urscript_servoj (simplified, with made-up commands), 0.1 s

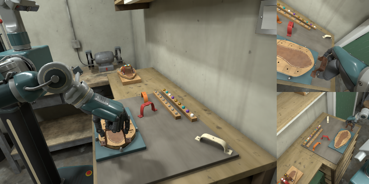R joints 103 92 -93 114 83 -64 22, 472 -375 109, 0 6 -100, 100 6 0, 35, tips 16 13 124, 15 81 125, 6 45 63, -10 42 56, -22 42 51. Torso joints 609. Base. Camera 559 -780 415, -1 91 -41, 100 -3 -8
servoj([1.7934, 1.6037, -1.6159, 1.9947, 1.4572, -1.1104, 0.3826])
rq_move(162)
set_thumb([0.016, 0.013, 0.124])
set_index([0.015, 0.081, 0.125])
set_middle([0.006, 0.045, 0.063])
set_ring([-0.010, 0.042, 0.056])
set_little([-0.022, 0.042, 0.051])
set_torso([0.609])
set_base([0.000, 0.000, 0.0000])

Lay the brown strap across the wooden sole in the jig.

servoj([1.7789, 1.5769, -1.5929, 2.0788, 1.4748, -1.1086, 0.4576])
rq_move(202)
set_thumb([0.016, 0.022, 0.123])
set_index([0.016, 0.071, 0.124])
set_ring([-0.011, 0.042, 0.057])
set_base([0.000, 0.000, 0.0001])
